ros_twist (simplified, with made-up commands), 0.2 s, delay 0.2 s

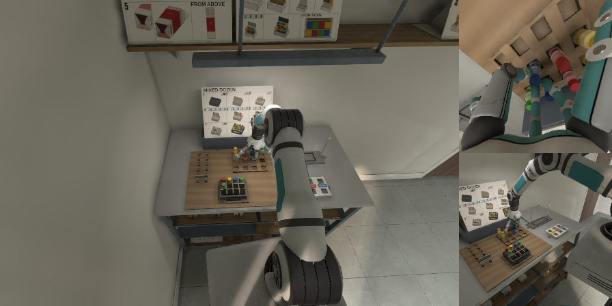R 713 -99 83, 0 0 -100, 99 -12 0, 23, tips 0 -20 147, 113 -37 129, 11 15 147, -11 16 147, -113 -37 129. Base. Camera 20 173 961, 63 -11 -77, -17 -99 0

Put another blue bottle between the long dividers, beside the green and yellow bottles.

twist: {linear: {x: -0.002, y: -0.002, z: 0.019}, angular: {x: 0.00, y: 0.00, z: 0.00}}
gripper: {position: 0.002}
thumb: {thumb_x: 0.000, thumb_y: 0.000, thumb_z: 0.000}
index: {index_x: 0.000, index_y: 0.000, index_z: 0.000}
middle: {middle_x: 0.000, middle_y: 0.000, middle_z: 0.000}
ring: {ring_x: 0.004, ring_y: -0.005, ring_z: 0.002}
little: {little_x: 0.000, little_y: 0.000, little_z: 0.000}
cmd_vel: {linear: {x: 0.000, y: 0.000}, angular: {z: 0.00}}
